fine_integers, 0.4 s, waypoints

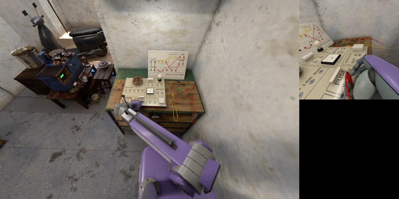R 538 297 921, 75 0 -67, 0 -100 0, 6, tips 17 30 104, 18 66 105, 6 36 86, -9 31 78, -18 32 70. Base. Head 2 55. Camera 28 175 1666, 58 2 -82, 4 -100 0
53812,29664,92079,-28659,65,-12828,593,1735,3002,10424,1779,6587,10515,625,3603,8627,-864,3085,7787,-1827,3209,6965,0,0,0,382,9529

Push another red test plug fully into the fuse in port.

49028,30103,94586,-28660,64,-12826,685,1796,2921,10439,1784,6542,10518,612,3600,8644,-863,3063,7701,-1810,3269,7052,3,-2,0,382,9529
